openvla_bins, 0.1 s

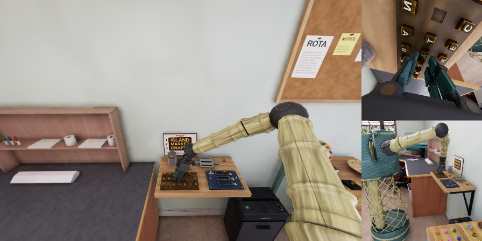R -23 378 817, -37 85 37, 1 40 -92, 27. Base. Camera 728, 0 -91 -41

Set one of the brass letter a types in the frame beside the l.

128 130 129 129 128 128 61 128 128 128
